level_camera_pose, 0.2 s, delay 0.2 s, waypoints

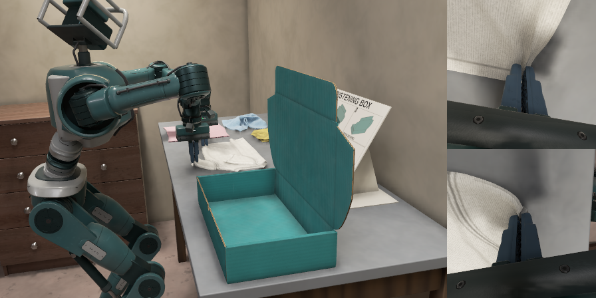R -122 469 1436, 0 100 0, -98 0 -21, 3. L -97 481 1675, 1 100 0, -98 1 -21, 4. Base. Camera 497, -1 29 96, 100 4 0
R469617609500600500402500479003 L476620669501600500402501479004 B500500500

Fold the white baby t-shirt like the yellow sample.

R474610610500600499402500478005 L477618669500600500402500478000
